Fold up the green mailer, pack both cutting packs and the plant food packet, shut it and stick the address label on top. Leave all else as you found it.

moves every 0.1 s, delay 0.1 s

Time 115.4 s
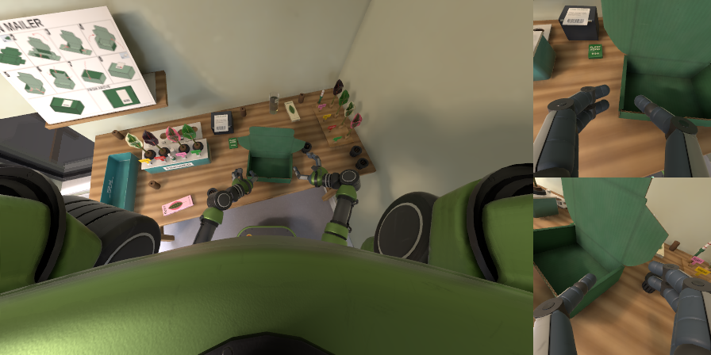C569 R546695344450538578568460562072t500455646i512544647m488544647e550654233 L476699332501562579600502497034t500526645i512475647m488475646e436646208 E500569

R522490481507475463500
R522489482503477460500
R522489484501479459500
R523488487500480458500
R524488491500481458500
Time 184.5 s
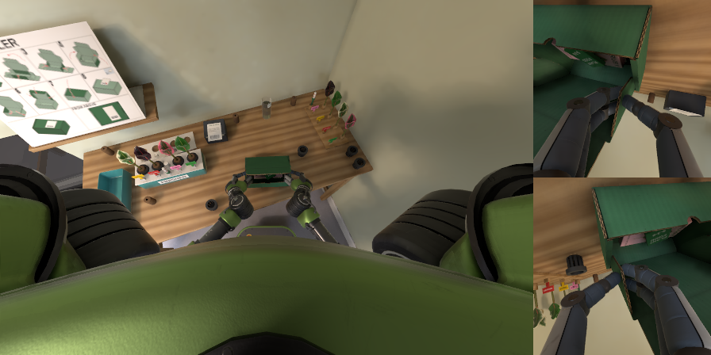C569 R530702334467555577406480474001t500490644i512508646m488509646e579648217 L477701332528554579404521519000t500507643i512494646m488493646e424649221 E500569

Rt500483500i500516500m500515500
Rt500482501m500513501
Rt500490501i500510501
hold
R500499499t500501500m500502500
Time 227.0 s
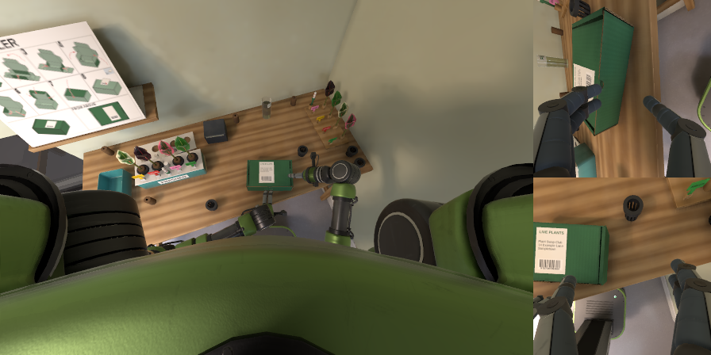C569 R547686327498591542599496515126t500425646i512574647m488574647e554652222 L504710301510567574507573432066t500543646i512459647m488459647e422651235 E500569

L462469486t500527499i500475500m500476500
L457472490t500517500i500485500m500485500
L454476493i500489499m500489499
L454479494t500504500i500494499m500494499
L460483496
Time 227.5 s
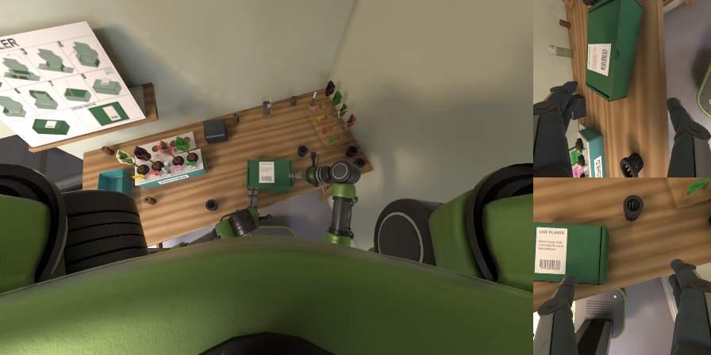C569 R547686327498591542599496515126t500425646i512574647m488574647e554652222 L488698296510567573507573432126t500573646i512429647m488429647e408644226 E500569

R500500500 L468487497
R500500500 L481492498
L491496499
hold
hold
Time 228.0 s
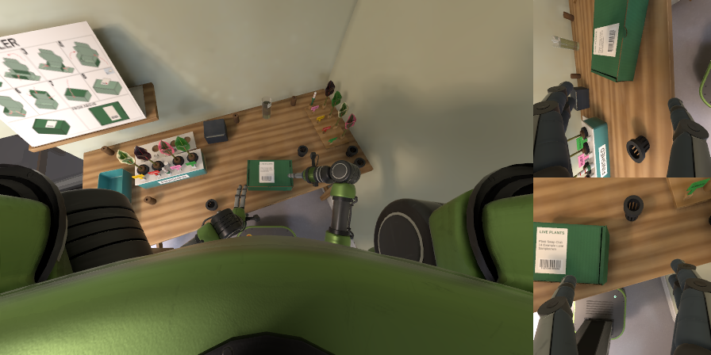C569 R547686327498591542599496515126t500425646i512574647m488574647e554652222 L478694295510567573507573432126t500575646i512426646m488426646e402637214 E500569

hold
hold
hold
hold
hold
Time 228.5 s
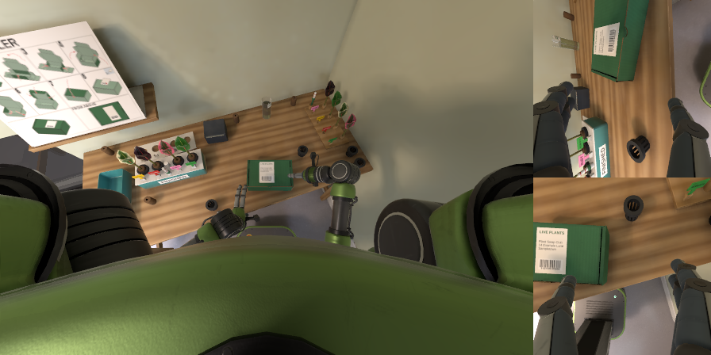C569 R546686327498591542599496515126t500425646i512574647m488574647e554652222 L478694295510567574507573432126t500575646i512426646m488426646e402637214 E500569

hold
hold
hold
hold
hold
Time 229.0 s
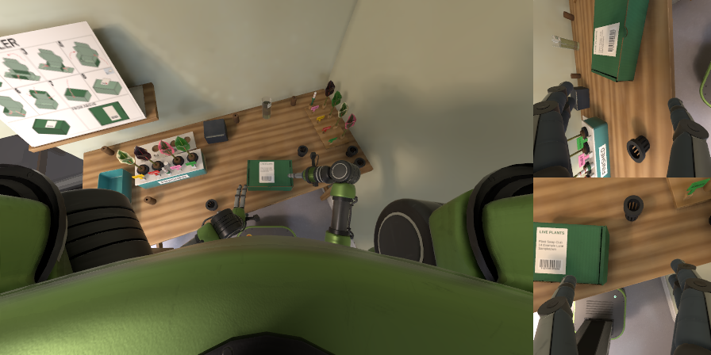C569 R546686327498591542599496515126t500425646i512574647m488574647e554652222 L478694295510567574507573432126t500575646i512426646m488426646e402637214 E500569

done
